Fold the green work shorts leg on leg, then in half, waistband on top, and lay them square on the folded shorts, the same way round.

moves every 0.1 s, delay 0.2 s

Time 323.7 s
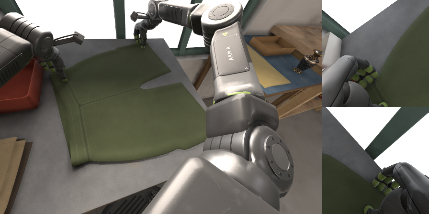C553 R491601424502600496443504582022t516536621i521571624m504574625r487575622l472577610e548534344 L423601350502600497552496415046t515483624i521420626m504422625r488425622l472423609e425553251 E452545

Rt500506499i500491498m500492499r500491500l500491500 L502504495t500496500i500505500m500504501
Rt499497504i499494500m500496501r500492500l500492500 L502504495i500506500m500504500
Rt498492505i499496500m500498501r500493500l500494500 Li500506500
Rt498490505i500497500r500495500l500495500
R502502497t499491504i500498500m500499501r500495500l500495500 L501504497i499507499
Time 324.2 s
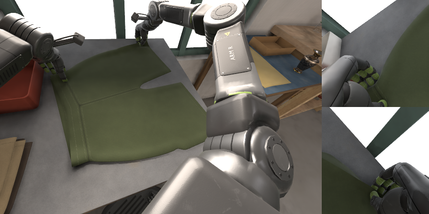C553 R492601423502600496443505582000t518549617i521562624m504565624r487565622l472567610e549533344 L423601349502600497552496415039t515478624i521421626m504427626r488428621l472426609e424553251 E452545

Rt499492503i500500501
Rt499493503i500501501m500500501
Rt499493502 Li500503500
Rr500499500l501499500 Lt501484497i500508499m500504499r499503500l500503500
Lt503473492i500514497m500507498
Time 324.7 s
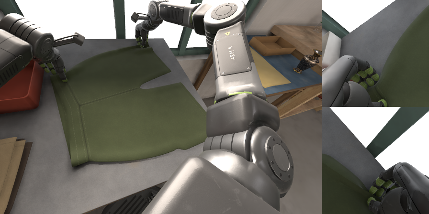C553 R492601423503600496443505582009t516538623i521560624m504564625r487559622l472561610e549533344 L424601349502600497552496414037t515478624i521424625m504428625r488428621l472426609e423553251 E452545

Rt500497501i500502501 Lt503473491i500516497m500508498r500504500l500503500
Rt500497501 Lt501487496i500509498r500504500l500504500
Lt499501501i500502500m500503500r500505500l500505500
Lt499506503i500499501m500501501r500504500
Lt499508503i500498501r500504500l501504500
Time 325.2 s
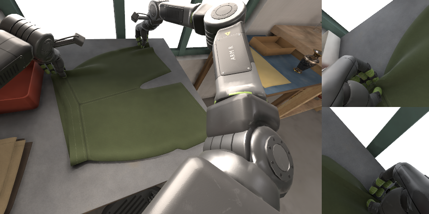C553 R492601423503600496443505582012t516535623i521560625m504564625r487559622l473561610e549533344 L424601349503600496552495415005t517456619i521436623m504436623r487434621l472432609e424554251 E452545

Rt499497501 Lt499508503
Lt499507503m500500501r500502500
Lt499506502i500497501l500501500
hold
Rt500493501i500505501m500502501r500508500l500507500 Li500498501r500501500
Rt500485501i500513501m500509501r500513500l500511500 Lt500504501l500501500
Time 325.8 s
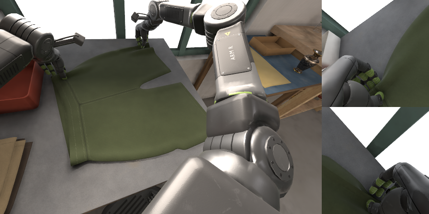C553 R492601423503600496443505582013t515535624i521561625m504564625r487559622l473561610e549533344 L424601349503600496552495415014t516464623i521434624m504436625r487438622l473436609e424553251 E452545

Rt500483501i500515501m500510501l500511500 Lt500504501
Rt499485500i501515500m500511500l500508500 Li500498501
Rt499490499i501512500
Rt499495500i501510501m500506501 Lt500503501
Rt500498500
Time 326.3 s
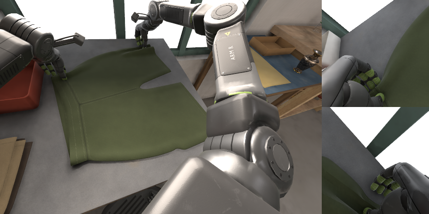C553 R492601423503600496443505582038t515518624i521571624m504572625r487571622l473573610e549533344 L424601349503600496552495415016t515466623i521434625m504436625r487438622l473437609e424554251 E452545

Rt500505500m500503501 Lr500501500
Rt500507500i500505501m500502501
Rm500501501
Ri500504501
Rm500500501
Rt500501500i499503501
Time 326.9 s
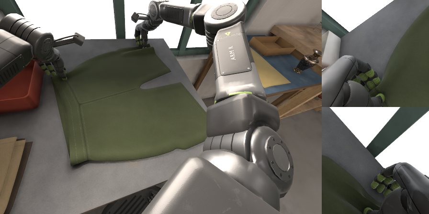C553 R492601423502600496443505582038t515521624i521574625m504574625r487572622l473574610e549533344 L424601349503600496552495415017t515467623i521434625m504436625r487439622l473437609e424554251 E452545

Rt500504500i500498501m500497501r500497500l500497500 Lt500503501
Ri500497500m500496500 Lt500504501m500498500r500497500l500497500
R502503497500500499500t500504500i500496500m500495500r500495500l500497500 Lt500503500m500499500
Rt500504500i500495500m500494500r500496500l500495500 L500502498500500501500t500504501i500501501r500497500l500496500
R503503496500500499500i500490500m500495500r500495500 Lt500500501i500503501m500504500r500502500l500501500
R503503496500500499500t500503500i500489500m500495500r500495500l500495500
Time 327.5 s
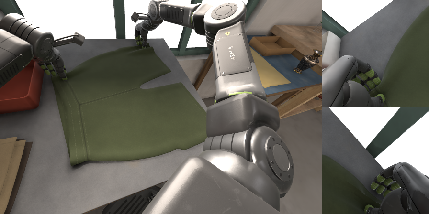C553 R492601423502600496443504582031t515525624i521572625m504570625r487568622l473571610e549533344 L424601349503600496552495415018t515468623i521435625m504435625r487437622l473435609e424553251 E452545

R503503496500500500500t500507501i500488500m500495500r500495500l500494500 L500502497500500500500t500497501i500505500m500504500r500505500l500505500
R503503496500500500500t500503500i500493500m500495500r500495500l500494500 Lt500496500i500506499m500504500r500504500l500505500
Rt500504500i500493499m500495500r500495500l500494499 L500503498501500500500t500495500i500507499m500504500r500506500l500505500
R502503497t500506500i500493500m500495500r500495500l500494499 Lt499495500i500506500m500505500r500506500l500505500
R502503497501500500500t500505500i500493500m500495500r500495500l500494500 Lt500497500m500505500r500506500l500505500
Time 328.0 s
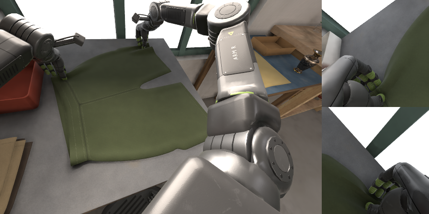C553 R492601423501600498443503582015t515531625i521560626m504562625r487561622l472563610e551532343 L424601349502600497552496414012t516467625i521439626m504439625r487440622l472438609e423553250 E452545

Rt500505500i500493500m500494500r500494500 L500503498500500501500t500500499i500506500m500505500r500506500l500505500
Rt500507499i500491498m500494499r500494500l500495500 Lt500500499i500507499m500505500r500506499l500505500
Rm500494500r500494500l500494500 Li500508499m500505500r500506499l500505500
Rt500502499m500494499r501494500l500494500 Li500508498m500506500l500505500
Rm500495500 Lm500506499
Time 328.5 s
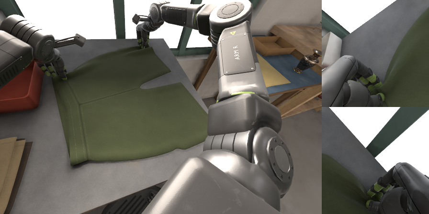C553 R492601422501600499443502582002t515535625i522551626m504553625r487552622l472554609e552532343 L424601349501600498552497414005t515466624i521446626m504446626r487449622l472446609e423554250 E452545

Rt500508498i499494498m500498499 Lt500493498i499506498m500502498
Rt502525491i498487494m501495496 L500503498t502476492i498514494m500506496l501501500
Rt505538482i497480490m501492494 Lt504463483i497521490m501509494
Rt506543476i496476487m501489493 Lt506459478i497525487m501512493
Lt506460478
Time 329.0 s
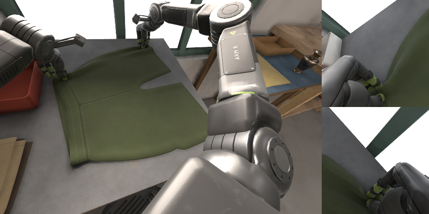C553 R492601422501600499443502582000t516537625i523550626m504551625r488547622l472549609e552532343 L424601349501600498552497414002t515466624i521449626m504449625r487452621l472451609e423554250 E452545

R501503499
Rm500489494
Lm499513493
hold
R502501499 L500501498
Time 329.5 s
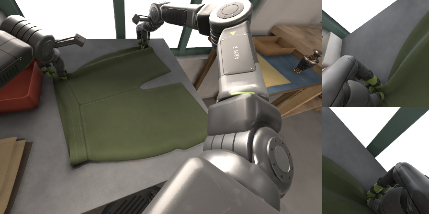C553 R492601422501600499443502582000t515539624i522551626m503550625r488547622l472549609e552532343 L424601349501600498552498414000t515464624i522449626m507449626r487452621l473451609e423554250 E452545

R502496499 L500499498500500500500
R502491498 L501496497
R501485497 L501493496501500501500
R501481496501500500500 L502489495
R501478496501500501500 L501487495502500501500
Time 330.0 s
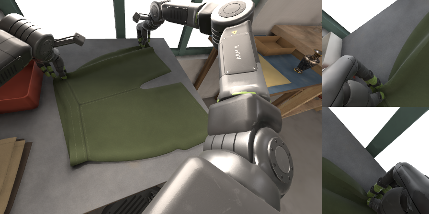C553 R493598421501600498443502582000t515539624i522551626m503550625r488547622l472549609e554530342 L424600348501600498552498414000t516464624i522449626m509449626r487452621l473451609e422553249 E452545

R502478496 L502487495
R502478496 L502487495
R502478495 L502487495
R502478494 L502487495
R503478493 L502487495e499491500
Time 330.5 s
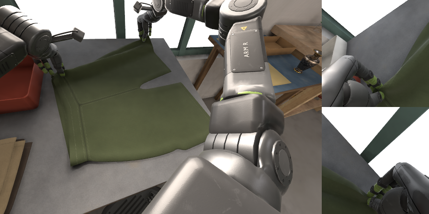C553 R493589421500600499443501582000t515539624i522551626m503550625r488547622l472549609e556527341 L425594347500600500552500414000t516464624i522449626m509449626r487452621l473451609e420551248 E452545

R504478492t506539477 L502487495e499488499
R504480492 L502489495e499488499
R504481492 L502489495e500489499
R504484492 L502491495e500492499
R504486493 L502491495
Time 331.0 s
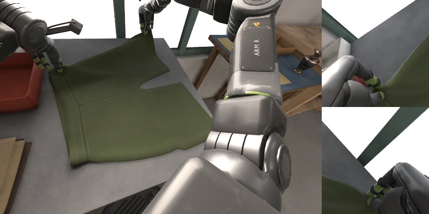C553 R495579418500600499443501582000t515539624i522551626m503550625r488547622l472549609e560523339 L426589345500600500552500414000t516464624i522449626m509449626r487452621l473451609e418546247 E452545

R503490494 L502494496
hold
hold
hold
hold
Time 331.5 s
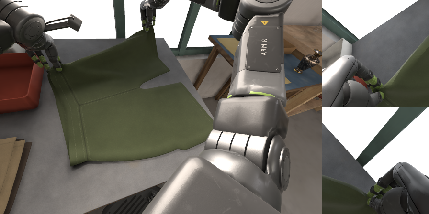C553 R496575416500600499443501582000t515539624i522551626m503550625r488547622l472549609e562521338 L427586344500600500552499414000t516464624i522449626m509449626r487452621l473451609e418544246 E452545

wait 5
R501492495 L501496497
R503485493 L502492495500499500500
R505479490501499500500 L503488493
R506477488 L504487492500498500500
R507475486500499500500 L504486491
R508474485500499500500 L505485490500498500500
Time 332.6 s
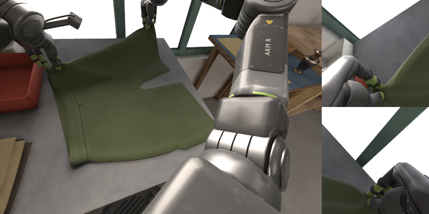C553 R497571414500600499442501582000t515539624i522551626m503550625r488547622l472549609e564520336 L427584343500600500552499415000t516464624i522449626m509449626r487452621l473451609e417542245 E452545

R509473483 L506485489500498500500
R509472481500498500500 L507485489500498500500
R510472479 L507485488500498500500
R511472478 L507485487500497500500e499484496
R511474478500499499500 L508487487500497500500e499480494
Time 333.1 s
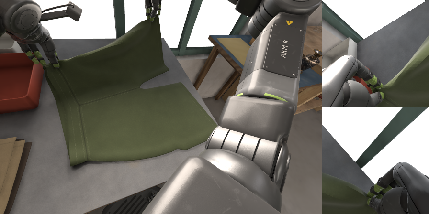C553 R501559407500600500441500581000t515539624i522551626m503550625r488547622l472549609e571517333 L430578339500600500555500417000t516464624i522449626m509449626r487452621l473451609e415539244 E452545

R512475478499498499500 L508487487500497500500e500481495
R512478477499498500500 L508489487
R512479477 L507489487500498500500
R511482478500499500500 L507490487500498500500
R510483480 L507492488500498500500
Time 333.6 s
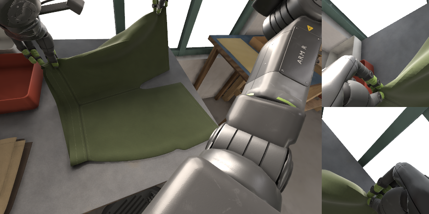C553 R507547396500600499439501579000t515539624i522551626m503550625r488547622l472549609e581517328 L434572333500600500559500419000t516464624i522449626m509449626r487452621l473451609e413531241 E452545

R509486482500498499500 L506493489499498500500
R508488484 L506494491
R505493490 L503495494500499500500
R502496495
Lt505461479
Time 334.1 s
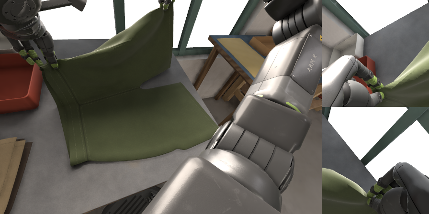C553 R511541389501600500437501578000t515540624i522551626m503550625r488547622l472549609e585518326 L436569329500600499561500421000t516464624i522449626m509449626r487452621l473451609e413529240 E452545

L500499499
hold
hold
hold
hold
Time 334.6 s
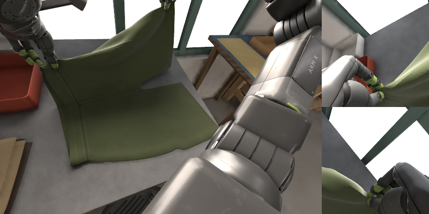C553 R511540388501600499437501578000t515540624i522551626m503550625r488547622l472549609e586518326 L437568328500600500562500421000t516463624i522449626m509449626r487452621l473451609e413529239 E452545

hold
hold
hold
hold
hold
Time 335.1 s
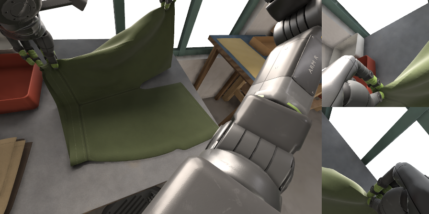C553 R511540388501600499437501578000t515540624i522551626m503550625r488547622l472549609e586518326 L437568328500600500562500421000t516463624i522449626m509449626r487452621l473451609e413529239 E452545

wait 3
B498503497
B494513488
L500498497 B489527476
R499495494 B483540464
B479550456
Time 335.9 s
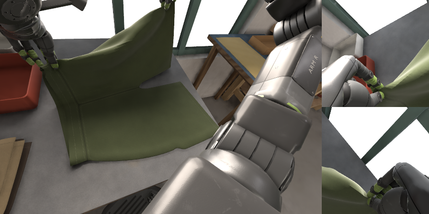C553 R511541387501600499437502578000t515540624i522551626m503550625r488547622l472549609e586518321 L437569328500600499562499421000t516463624i522449626m509449626r487452621l473451609e412529237 E452545

B477556450
B477556450
B478553452
B482544460
B487533470
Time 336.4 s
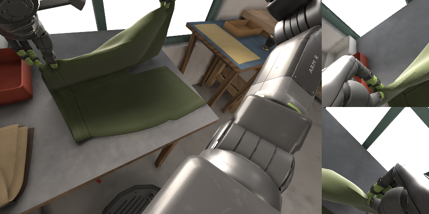C553 R511540388501600500437501578000t515540624i522551626m503550625r488547622l472549609e586518326 L437568328500600500562500421000t516463624i522449626m509449626r487452621l473451609e412529239 E452545

B492519482
hold
hold
hold
hold
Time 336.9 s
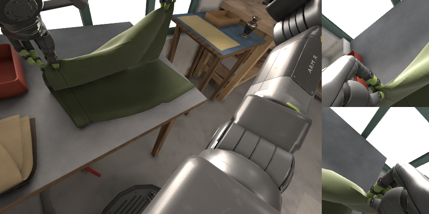C553 R511540389501600500437501578000t515540624i522551626m503550625r488547622l472549609e586518327 L437569329500600500562500421000t516463624i522449626m509449626r487452621l473451609e413530241 E452545

hold
hold
hold
hold
hold
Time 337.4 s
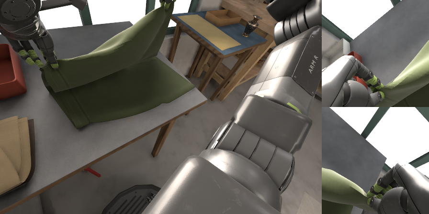C553 R511540388501600500437501578000t515540624i522551626m503550625r488547622l472549609e586518326 L437568328500600500562500421000t516463624i522449626m509449626r487452621l473451609e413529240 E452545

hold
hold
hold
hold
hold
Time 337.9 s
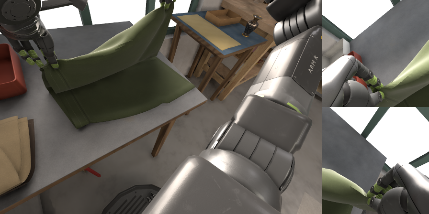C553 R511540388501600499437501578000t515540624i522551626m503550625r488547622l472549609e586518326 L437569328500600500562500421000t516463624i522449626m509449626r487452621l473451609e413529239 E452545

hold
hold
hold
hold
hold
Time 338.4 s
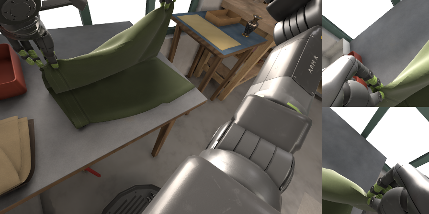C553 R511540388501600499437501578000t515540624i522551626m503550625r488547622l472549609e586518326 L437568328500600500562500421000t516463624i522449626m509449626r487452621l473451609e413529239 E452545

hold
R506502493 L503500496
R511506488501500501500 L505502493501499500500
R516510483501499501500 L508504490501498501500
R518512481501499501500 L509505489501498501500
R520515479501499501500 L510506488501499501500
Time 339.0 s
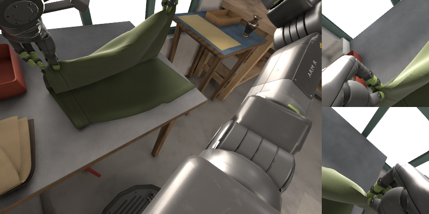C553 R514542385500600500437500578000t515540624i522551626m503550625r488547622l472549609e589521325 L438569327500600500562500422000t516463624i522449626m509449626r487452621l473451609e413529239 E452545

R520518478501499501500 L510507488501498501500
R521520478501499501500 L511508487501498501500
R521522478502499501500 L511509487501498501500
R521525478502499501500 L510511487502498501500
R521527478501498501500 L510512488502497501500
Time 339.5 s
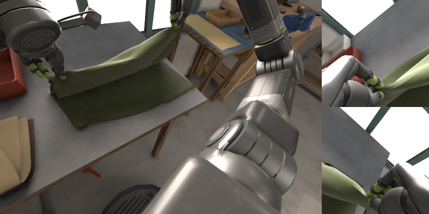C553 R524552375497600503436496576000t515540624i522551626m503550625r488547622l472549609e594554327 L443574321498600502565503424000t516463624i522449626m509449626r487452621l473451609e411531238 E452545

R520529479501499501500e494556487 L510512488502497501500
R519530481502499501500e502545479 L510512489502498502500e502501503
R519532482502499501500e509538472 L510514489502498502500
R517531483502499501500e513532468 L509513490502498503500
R515531485502499501500e512530467 L508514490502498502500
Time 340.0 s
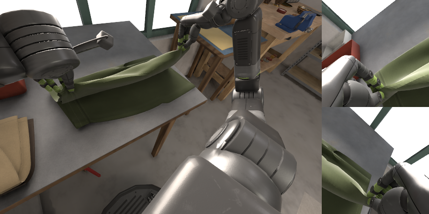C553 R533565366494600506435492575000t515540624i522551626m503550625r488547622l472549609e592578322 L448580317495600505568507427000t516463624i522449626m509449626r487452621l473451609e411532239 E452545

R513530487e507531469 L507514492502499502500
R511529489501500501500e501531471 L505514493502499501500
R510527490501500501500 L505513494502499502500
R508523491501499501500 L504510494
R506519493501499501500 L504508495501499501500
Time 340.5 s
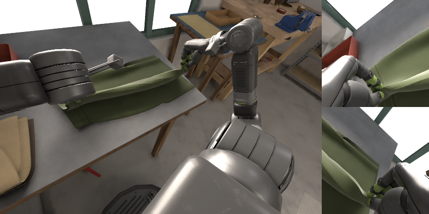C553 R540582360492599509434488574000t515540624i522551626m503550625r488547622l472549609e595597305 L451588313491599509569512429000t516463624i522449626m509449626r487452621l473451609e411535240 E452545

R503511496 L502505496
R501504498
hold
hold
hold
hold
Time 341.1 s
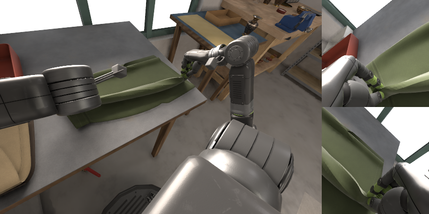C553 R541588359491599510434486574000t515540624i522551626m503550625r488547622l472549609e594602299 L452590312490599510570514430000t516463624i522449626m509449626r487452621l473451609e412537241 E452545

R501499499501500500500
hold
R501499498501500501500 L500499499501500501500
R500499498502500502500 L501499498503500503500
R501501497504500504500 L501500498504500504500
R502501497506500505500 L502501497505500505500e502506503
R502502497507500506500 L501502497506500506500
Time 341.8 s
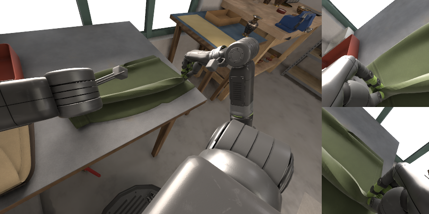C553 R541588359489599512434484573000t515540624i522551626m503550625r488547622l472549609e594603298 L452590312488599512570517430000t516463624i522449626m509449626r487452621l473451609e412537241 E452545

R502502497507500506500 L502502497507500507500e503511505
R502504497507500506500 L502502497507500507500e504513505
R503504496508500507500 L502503497508500508500e503518505
R503503496509500508500 L502502497508500508500e504520505
R503504496509500508500 L502503497508500508500e504522505
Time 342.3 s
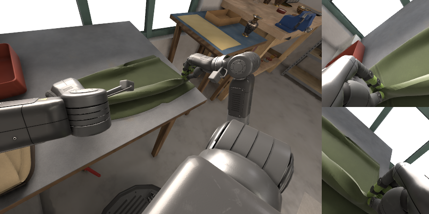C553 R542590358479595523436469571000t515540624i522551626m503550625r488547622l472549609e590611290 L452592312478595522567531433000t516463624i522449626m509449626r487452621l473451609e413541243 E452545

R502504497509500508500 L502502497508500508500e504522504
R502504497509500508500 L502503497509500508500e505522504
R502504497508500507500 L502503497508500508500e506520504
R502503497508500507500 L501503497508500508500
R502503497507500507500 L501503497507500507500e506513503
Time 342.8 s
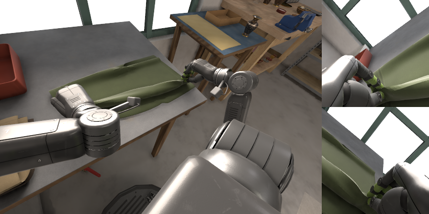C553 R543592358467587537442451565000t515540624i522551626m503550625r488547622l472549609e581619278 L453593312466587535562549438000t516463624i522449626m509448626r487452621l473451609e414551244 E452545

R503503497507500506500 L501503498507500506500
R502503497506500505500 L501502498506500506500e505514502
R502503498505500505500 L501501498505500505500
R501502498504500504500 L501501498503499504500e503510501
L500500499502500502500
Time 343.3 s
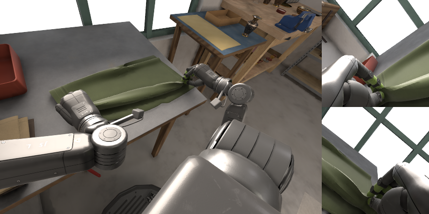C553 R544594357459579546447438558000t515540624i522551626m503550625r488547622l472549609e573625269 L453594311456579544555562444000t516463624i522449626m509448626r487452621l473451609e416557246 E452545

R500499499
hold
L500499499
Rt506538478 Lt504462480m496513493
Rt504529485i497482491m502494496r499503500l500502500 Lt503470486i497518491m496509494r500498501l499498500
Rt502512495i499496497m501501499r499508500l499506500 Lt500486496i498505497m496501498r500493501l499493500e500507499
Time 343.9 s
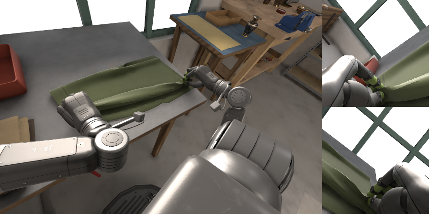C553 R544594357457576548449435557000t515540624i522551626m503550625r488547622l472549609e571626267 L453595311455577546554564446000t516463624i522449626m509448626r487452621l473451609e417560246 E452545

Rt500498500i499506499m501506500r500506499l500510501 Lt499499500i499495499m496496499r500492500l500491500
Rt499496501i499506500m500506501r500508500l500509500 Lt500501501i499495499m498495499r500492500l500493500
Rt500494502i499505500m500506501 Li500496499l500495500
Rt500494501i499504500m500505501r500506500l501504499 Lt500503501i500496500m499496500r500496500l500496500
Rr500504500l501503500 Lt500504500i500496500m500497500r500496500l500496500e501505500
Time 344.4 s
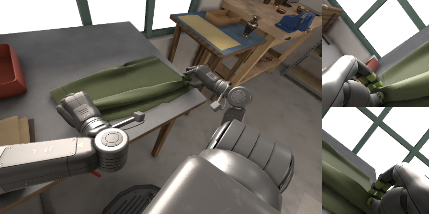C553 R544594357457576548449435557003t515538624i522557625m504556625r488555621l472559610e571626267 L453595311455577546554564445005t515464624i521443625m504443625r487444622l472442609e417561245 E452545

Ri500502500r500503500 Li500498500
R500498498 Lt500501500
Rt500498500i500502500m500502500r500503500l500503500 L500498499t500502500i500498500m500498500r500497500l500497500e501504499
Rt500497500i500503500m500503500r500503500 Lm500497500l500497500e501507499
L500499498
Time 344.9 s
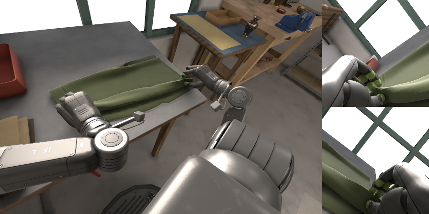C553 R544594357457576548449435557012t515534624i521560625m504560626r487560622l473562610e571626267 L453594311455577546554564446013t515467625i521440625m504440625r487439622l472438609e417562245 E452545

L500499498
R500498499t500498500i500502500m500502500r500502500l500502500 Lt500502499i500498500m500498500r500498500l500497500
Rt500497500i500503500m500503500r500503500l500503500 Lt500503499i500497500m500497500r500497500
R501497498t500498500i500502500m500502500 Lt500502500m500498500e502495502
Rt500495500i500504500m500504500r500505500l500505500 L501498498t500505500i500495500m500496500r500495500l501496500e502489504
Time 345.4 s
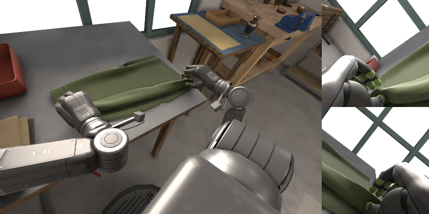C553 R544594357457576548449435557020t515530624i521564625m504564626r487564622l473566609e571626267 L453594311455576546554564446019t515470624i521436625m504436625r487436622l472433609e417564245 E452545

Rt500498500i500502500m500502500r500502500l500502500 L501497498r500497500e503485505
R501498498t500494500i500506500m500506500r500506500l500506500 Lt500506500i500494500m500495500r500495500l500494500e503486505
R501497498t500499500i500502500m500502500r500501500l500501500 L501497498t500503500i500498500m500498500r500498500l500497500e503487504
R502496496499500499500t500495500i500505500m500505500r500505500l500505500 L502497496499500498500t500504500i500496500m500496500r500496500l500496500e502489503
R504495495498500498500t500498500i500501500m500501500r500501500l500502500 L504495495497500497500e502488503
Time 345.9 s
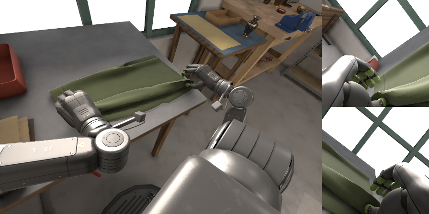C553 R544593356457576548449435557029t515525624i521569625m504569626r487570622l473572610e572625267 L454594311454576546554565446030t515476624i521430625m504431625r487430622l472428609e417559246 E452545

R506494493497500497500t500495500i500504500m500504500r500504500l500504500 L507493494496500496500t500504500i500496500m500496500r500496500l500497500e504481505
R508492491497500497500t500498500i500501500m500501500r500501500l500501500 L509491492496500496500l500497500e507472506
R509491490497500497500t500496500i500504500m500504500r500504500l500504500 L510490490497500497500t501503500i500498500m500497500r500497500l500497500e508471506
R510490490497500497500t501498500i500502500m500502500r500502500l500502500 L509490489496500497500t501503500i500498500m501497500r500497500l500497500e507476504
R509490491497500497500t501496500i500504500m500504500r500504500l500504500 L508490490496500496500i500498500e505482503
